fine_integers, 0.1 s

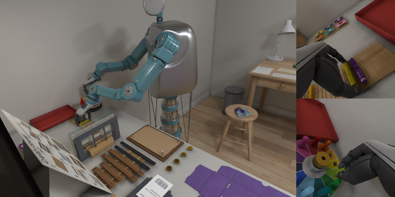R 570 -115 908, 8 -2 -100, 98 -17 8, 2, tips 15 39 124, 24 58 125, 6 54 125. L 583 147 838, 13 -14 -98, -74 -68 0, 43, tips 15 -7 124, 15 -87 125, 7 -44 69. Base. Camera 235 1212 1496, -6 -89 -46, -99 11 -8
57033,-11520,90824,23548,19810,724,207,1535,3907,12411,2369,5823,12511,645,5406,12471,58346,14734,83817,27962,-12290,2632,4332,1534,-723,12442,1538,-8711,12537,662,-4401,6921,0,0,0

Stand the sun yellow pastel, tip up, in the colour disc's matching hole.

57031,-11520,90724,23563,19808,698,0,1635,4407,12311,2269,5423,12411,645,5306,12471,58346,14734,84417,27959,-12290,2631,2839,1611,-1992,12422,1603,-7421,12527,661,-4399,6725,-1,21,1
